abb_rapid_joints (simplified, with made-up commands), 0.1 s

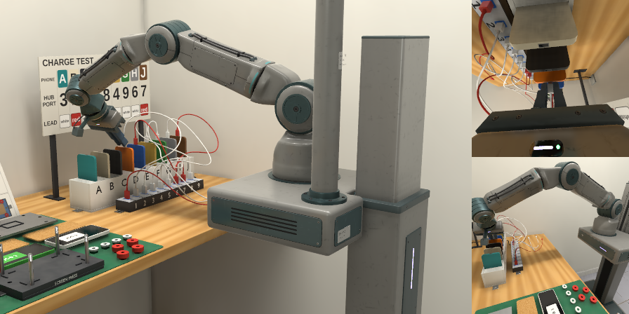R joints -11 63 -9 56 -37 69 -70, 741 -65 176, 3 -67 -74, 100 4 0, 11. Torso joints 588. Base. Camera -658 1197 503, 59 -78 -20, -79 -61 0
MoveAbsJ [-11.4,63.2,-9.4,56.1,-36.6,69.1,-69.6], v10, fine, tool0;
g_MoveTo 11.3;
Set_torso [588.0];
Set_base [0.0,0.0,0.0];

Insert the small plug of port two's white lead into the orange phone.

MoveAbsJ [-11.2,64.3,-9.2,55.7,-36.3,68.7,-69.6], v80, fine, tool0;
g_MoveTo 0.3;
